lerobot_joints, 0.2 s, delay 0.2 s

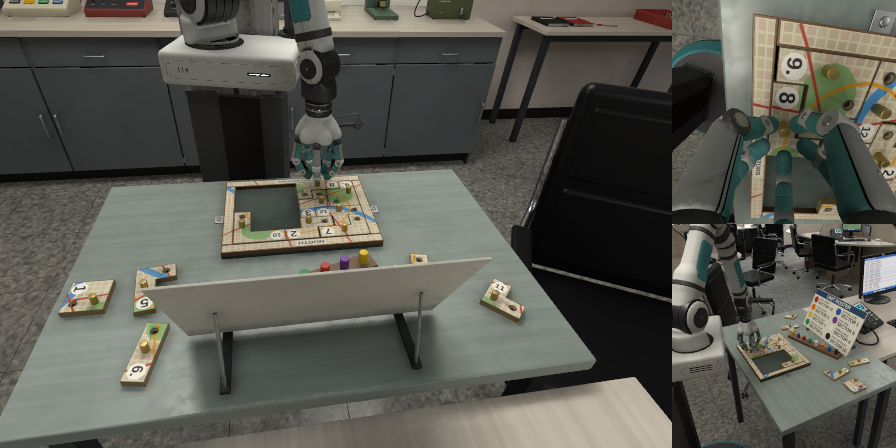R joints -53 28 135 -5 15 92, 283 289 57, 4 1 -100, 83 -56 3, 29, tips 0 -22 147, 22 -7 146, 13 18 146, -14 19 146, -22 -7 146. Torso joints 725. Base. Camera 1134 364 568, -79 -2 -62, -6 100 4
{"j1.pos": -53.2, "j2.pos": 28.1, "j3.pos": 134.9, "j4.pos": -5.2, "j5.pos": 15.5, "j6.pos": 92.4, "grip.pos": 18, "thumb_x.pos": 0.0, "thumb_y.pos": -22.1, "thumb_z.pos": 146.9, "index_x.pos": 21.6, "index_y.pos": -7.0, "index_z.pos": 146.3, "middle_x.pos": 13.1, "middle_y.pos": 17.9, "middle_z.pos": 146.0, "ring_x.pos": -13.6, "ring_y.pos": 18.6, "ring_z.pos": 146.3, "little_x.pos": -22.5, "little_y.pos": -7.2, "little_z.pos": 146.3, "t1.pos": 724.7, "forward.pos": 0.0, "left.pos": 0.0, "turn_left.pos": 0.0}

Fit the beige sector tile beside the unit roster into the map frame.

{"j1.pos": -47.2, "j2.pos": 25.6, "j3.pos": 134.6, "j4.pos": -3.6, "j5.pos": 18.5, "j6.pos": 80.2, "grip.pos": 20, "thumb_x.pos": 0.0, "thumb_y.pos": -23.0, "thumb_z.pos": 147.1, "index_x.pos": 22.5, "index_y.pos": -7.1, "index_z.pos": 147.0, "middle_x.pos": 13.9, "middle_y.pos": 18.8, "middle_z.pos": 146.1, "ring_x.pos": -13.7, "ring_y.pos": 19.1, "ring_z.pos": 146.1, "little_x.pos": -21.7, "little_y.pos": -7.2, "little_z.pos": 146.4, "t1.pos": 724.7, "forward.pos": -0.1, "left.pos": -0.2, "turn_left.pos": 0.0}
